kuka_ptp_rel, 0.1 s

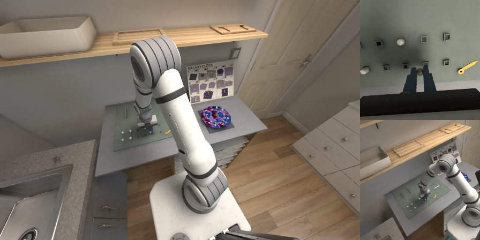R joints -18 30 119 1 30 22, 494 139 51, 1 1 -100, -8 -100 -1, 12. Torso joints 578. Base. Head -21 50. Camera -4 122 705, 60 -23 -76, -36 -93 0

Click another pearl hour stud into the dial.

PTP_REL {A1 2.73, A2 -1.07, A3 1.47, A4 -0.44, A5 -0.47, A6 -2.38}
GRIP(0.0)
